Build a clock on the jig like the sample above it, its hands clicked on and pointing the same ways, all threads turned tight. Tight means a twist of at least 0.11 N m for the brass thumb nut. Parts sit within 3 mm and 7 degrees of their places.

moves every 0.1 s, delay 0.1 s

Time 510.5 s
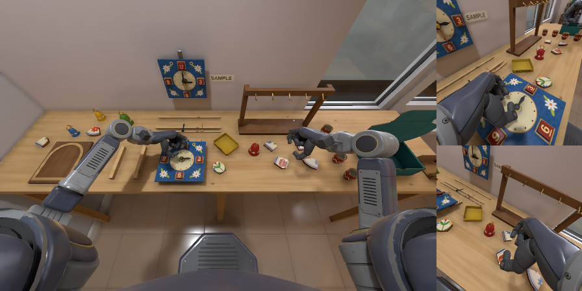C555 R569624334466594500483494598020t517523607i517571608m506544574r490540566l478539559e596620244 L461641346542586471441502419009t518470607i518436608m506456574r490460566l478461559e396604270 E500555

L492494532510514508500
L494498531510513508500
L496502531510513508500
L497506530510513508500
L498509529511513508500
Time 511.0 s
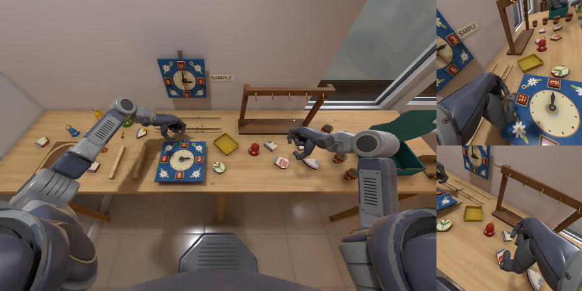C555 R569624334466594500483494598020t517523607i517571608m506544574r490540566l478539559e597619244 L457640364522595480422505438009t518470607i518436608m506456574r490460566l478461559e401595288 E500555

L499514529511513508500
L500516528510513508500e523488527
L501517525509512508500
L500515521509511507500
L500511515507508505500
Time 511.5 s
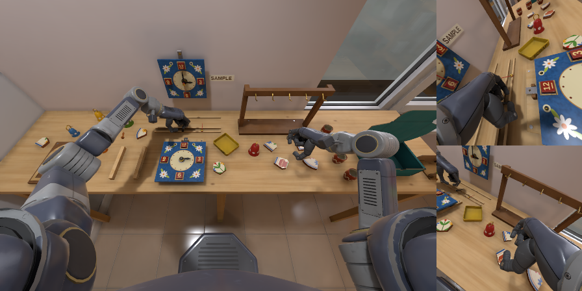C555 R569624334466594500483494598020t517523607i517571608m506544574r490540566l478539559e596620243 L456649380504600494409502459009t518470607i518436608m506456574r490460566l478461559e413590302 E500555

L500507511505505503500
L500503505503503502500
hold
hold
hold
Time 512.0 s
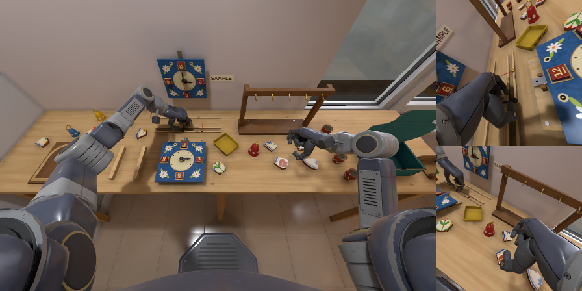C555 R569624334466594500483494598020t517523607i517571608m506544574r490540566l478539559e596620243 L456652384500600500406500466009t518470607i518436608m506456574r490460566l478461559e416589304 E500555

hold
hold
L500506499
L501512499
L501513498
L501510498
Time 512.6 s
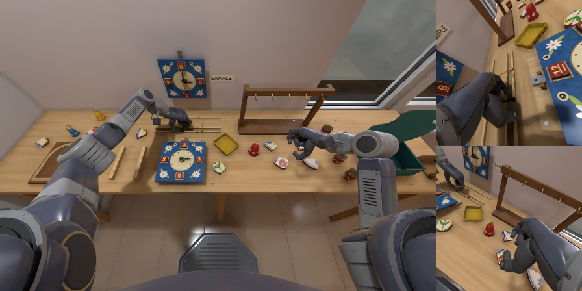C555 R569624334466594500483494598020t517523607i517571608m506544574r490540566l478539559e596620243 L456656384500600500406500466009t518470607i518436608m506456574r490460566l478461559e418591304 E500555

L500506498
hold
hold
Lt500496500i501504500
Lt500495500i501505500
hold
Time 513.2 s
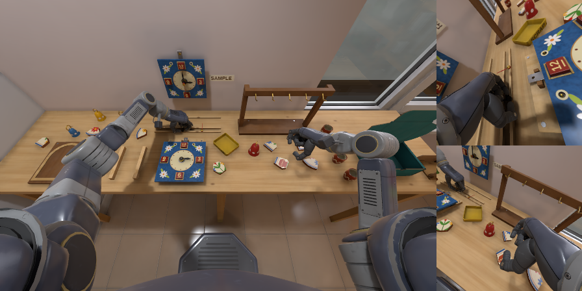C555 R569624334466594500483494598020t517523607i517571608m506544574r490540566l478539559e596620243 L456658384500600500406500466008t518470607i518437608m506456574r490460566l478461559e419591304 E500555

Li500505500
Li500505500
Lt500502500i500501500
Lt500500498i500501498m500500499
Lt500498498i500502498m500500497r500500497l501499497
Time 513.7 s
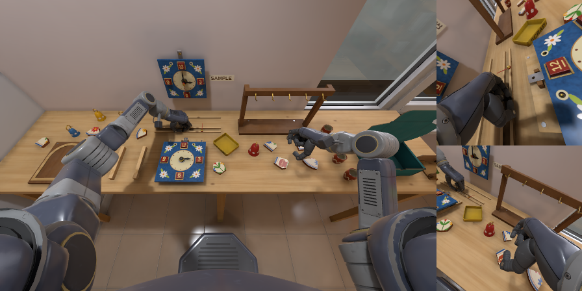C555 R569624334466594500483494598020t517523607i517571608m506544574r490540566l478539559e596620243 L456658384500600500406500466003t518467607i518443608m506456574r490460566l478461559e419591304 E500555

hold
L500499499t500497499i500504499m500500497r500500497
Lm500500497r500500497l501500498
Lt500497499m500500497l500500498
Li501504498m500500497r500500497l500500498
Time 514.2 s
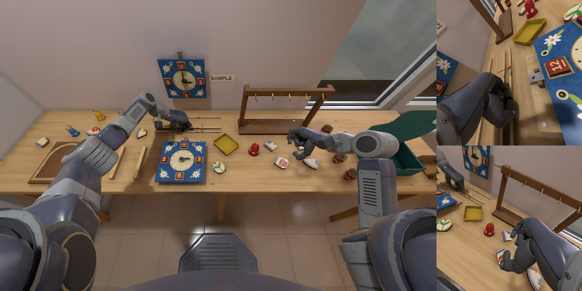C555 R569624334466594500483494598020t517523607i517571608m506544574r490540566l478539559e596620243 L456658384500600500406500466001t518466606i518443608m507456569r490460562l479460556e419591304 E500555

Lt500495498i501505497m500500497r500499498l500499498
L500498499i501506497r500499498
L500496499t500493497i501507496m500499498
L500493499t501493497r500499499l500499499
L499491498t501492497i502508496
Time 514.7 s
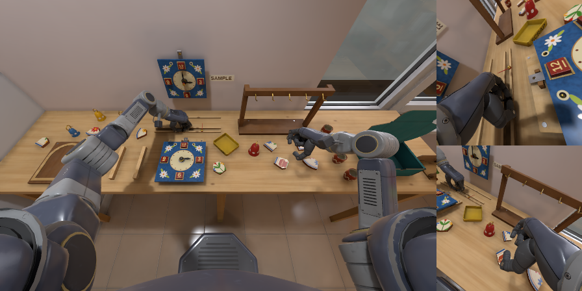C555 R569624334466594500483494598020t517523607i517571608m506544574r490540566l478539559e596620243 L456657384500600500406500466002t517466606i518443608m507456565r490460559l479459553e418591304 E500555

L499488498t501491496i502509495m500500499r500499499
L500486497
L501484488t501490495i501510494m500500499r500499498l500500499e484498492
L500483477500499500500e473501483
L499479466e468504475
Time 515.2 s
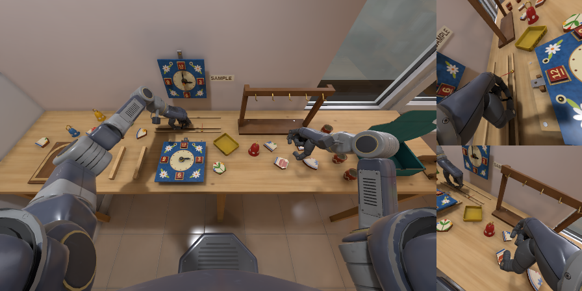C555 R569624334465594500483494598020t517523607i517571608m506544574r490540566l478539559e596620243 L456650381500600500406500466001t518466607i518443608m507455564r490458557l478459552e410590300 E500555

L500475459e468504471
L502476454e471504469
L505480451499499499500e475505468
L508487450e480507467
L510494449e484509468
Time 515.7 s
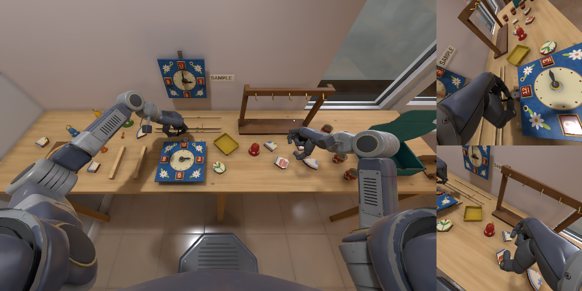C555 R569624334466594500483494598020t517523607i517571608m506544574r490540566l478539559e596620244 L458638358500600500407500464001t518466607i518443608m507455564r490458557l478459552e395593282 E500555

L511499454500500500500
L510504461
L506509474499500500500
L503512487
L502508495m500500499r499499499l500499499
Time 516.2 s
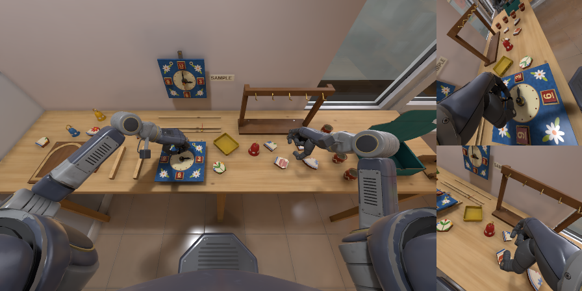C555 R569624334466594500483494598020t517523607i517571608m506544574r490540566l478539559e597620244 L462640339500600500407500463001t518466607i518443608m507455564r490458557l478459552e391598270 E500555

L500503498500500500500
hold
L500499499
hold
hold
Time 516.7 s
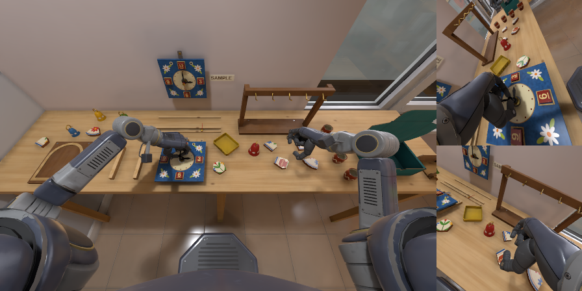C555 R569624334466594500483494598020t517523607i517571608m506544574r490540566l478539559e597620244 L462642338500600500407500463001t518466607i518443608m507455563r489457556l478458551e392599269 E500555

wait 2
L501500500498501501500
L502501501496501501500
L501503501
L500505500
L500507499
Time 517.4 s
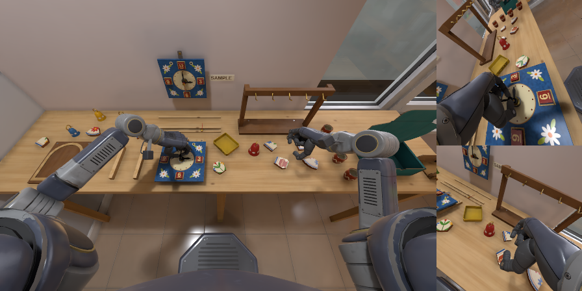C555 R569624334466594500483494598020t517523607i517571608m506544574r490540566l478539559e596620244 L463643338499600496407498464001t518466607i518443608m507455563r489457556l478458551e392598272 E500555

L500507499
hold
hold
hold
hold
hold
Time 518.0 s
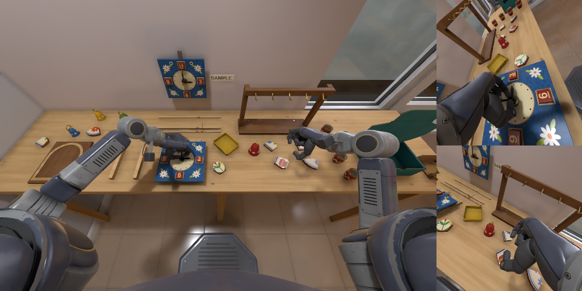C555 R569624334466594500483494598020t517523607i517571608m506544574r490540566l478539559e596620244 L463645338499600496407498464001t518466607i518443608m507455563r489457556l478458551e393600271 E500555

hold
L500500499
L500501499500501500500
L500503499
L500504499
L500506499e500499500
L500507499
hold
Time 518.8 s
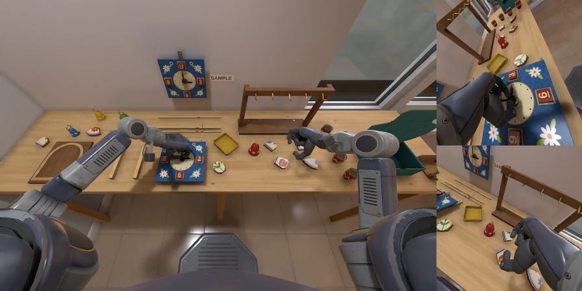C555 R569624334466594500483494598020t517523607i517571608m506544574r490540566l478539559e596620244 L463646338500600496406498465002t518466606i519443608m507455563r489457556l478458551e393600272 E500555

L500506499
hold
hold
L500503499t501492498i502509496
L500501499t500493498i501508496
L500499499t500494498
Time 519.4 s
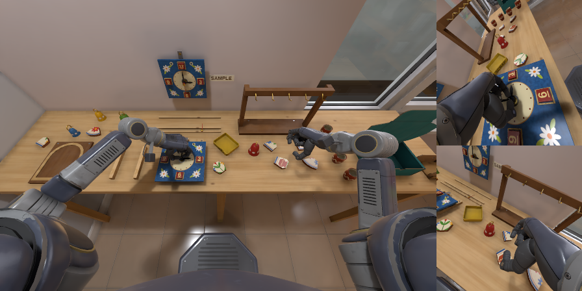C555 R569624334466594500483494598020t517523607i517571608m506544574r490540566l478539559e596620244 L463646338499600496406498465002t518466606i519444608m507455563r489457556l478458551e393600272 E500555

L500498499i501507497
L499497499t500495499i501506497
hold
hold
L500499499t500496498
hold
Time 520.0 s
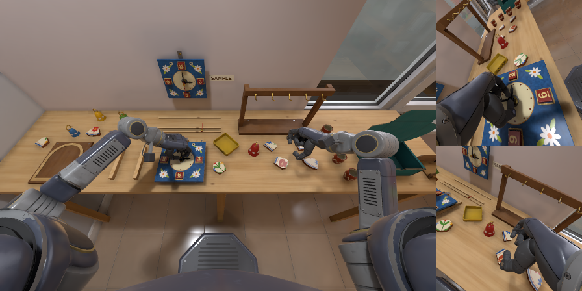C555 R569624334466594500483494598020t517523607i517571608m506544574r490540566l478539559e596620244 L463646338499600496406498465002t518466607i518444608m507455563r489457556l478458551e393599271 E500555

Lr500500501l501501501
Lt500497498i501504497
Lt500499499i500501499r501500500l501500500
Lt500501500i500499500r500500499l500499499
Lt500502500i500498500
Lt500504500i499496500
L500499499t500505500i499493500m500501504r500502502l500501501
Lt500503500m500500506r500502506l501503503
Lm500500506r500501505l501503506
Lm500500506r500500503l501501504
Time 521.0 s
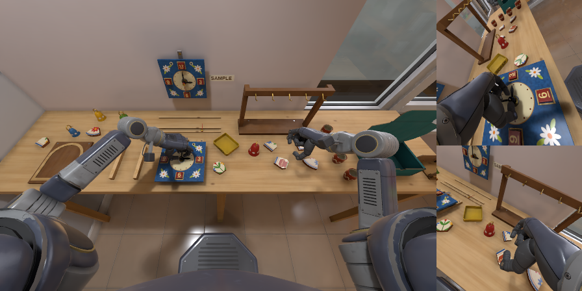C555 R569624334466594500483494598020t517523607i517571608m506544574r490540566l478539559e596620244 L463646338499600496406498465009t518471607i518437608m507456566r490459558l478459552e393599271 E500555

Lm500501505r500500502l500500502
Lm500501504r500500502l500500502
Lt500500499
L500499499r500500502
L500498499r500500502l501500502
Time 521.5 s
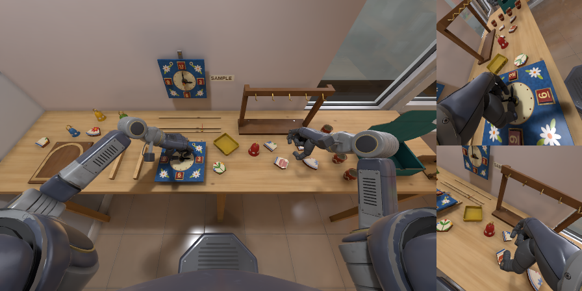C555 R569624334466594500483494598020t517523607i517571608m506544574r490540566l478539559e596620244 L463646338499600496406498465009t518471606i518436608m507457574r490459563l478461557e393599271 E500555

L500495499r500500502
L500492499r500500502
L500490499500499500500l500500501
L502492502500495500500
L505495506500491500500i500501499
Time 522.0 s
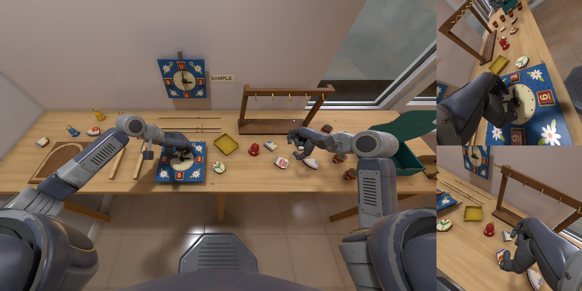C555 R569624334466594500483494598020t517523607i517571608m506544574r490540566l478539559e596620244 L463642338499600496407498463009t518471606i518436608m507457574r490459566l479461559e392598272 E500555

L508497510500487500500t500497499i501503498m500500499r500500499l500500499
L509497512501483500500t500500501i500501499m500500501r500501500l501500500
L510497512501482501500t500498500i500502500m500499500e503499508
L511497512500481501500t500500501i500499501m500499501r500500501l500500501
L510496513500481500500
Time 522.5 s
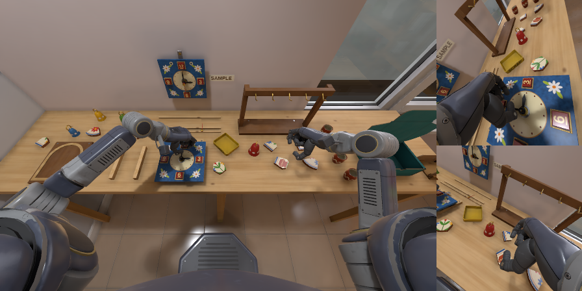C555 R569624334466594500483494598020t517523607i517571608m506544574r490540566l478539559e596620244 L468641345500600496424497436007t518469606i518438607m507456574r490460566l479461559e394598276 E500555

L510496513501481500500
L510497512501481500500
L510497512501481500500
L510498512501481501500
L509498512500481501500
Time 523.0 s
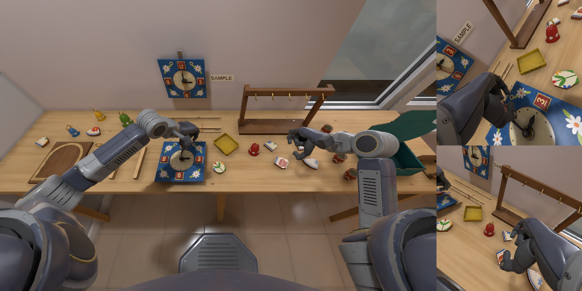C555 R569624334466594500483494598020t517523607i517571608m506544574r490540566l478539559e596620244 L474639353501600497451498413008t518469607i518437608m507456574r490460566l478461560e401601282 E500555

L508499512500481500500e514501516
L507500513501482500500
L506501513501482501500
L506502512500481500500
L505503512500481500500
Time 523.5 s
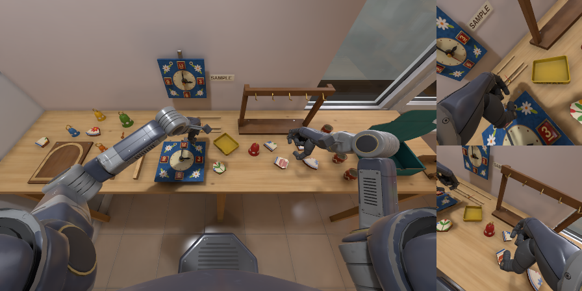C555 R569624334466594500483494598020t517523607i517571608m506544574r490540566l478539559e596620244 L478639360501600497481498402008t518469607i518437608m507456574r490460566l478461560e408602289 E500555

L505503513501481501500
L504504514501481501500
L504505514501482500500e519497515
L503506513501482500500
L501506513501481501500
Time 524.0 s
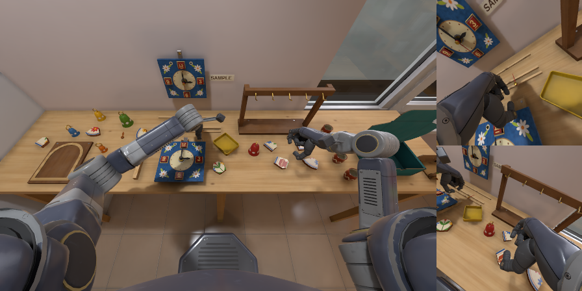C555 R569624334466594500483494598020t517523607i517571608m506544574r490540566l478539559e596620244 L480642368501600499517498401008t518469607i518437608m507456574r490460566l478461560e418602297 E500555

L501507513500481501500
L501508513500482500500
L500508514501482500500
L499508514501481501500
L499509513500481501500e525491512
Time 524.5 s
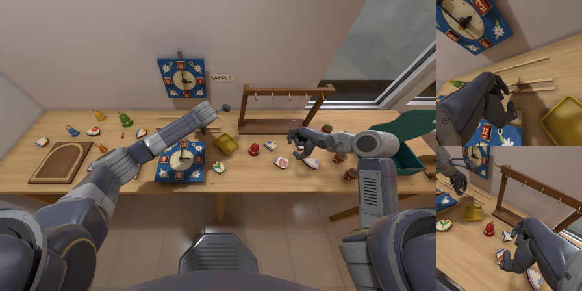C555 R569624334466594500483494598020t517523607i517571608m506544574r490540566l478539559e596620244 L481646376501600499551499414008t518469607i518437608m507456574r490460566l478461560e430601303 E500555

L500509513501482500500e525490512
L499508512501483500500
L499507510500486500500
L499504508501489500500
L499503505501492500500
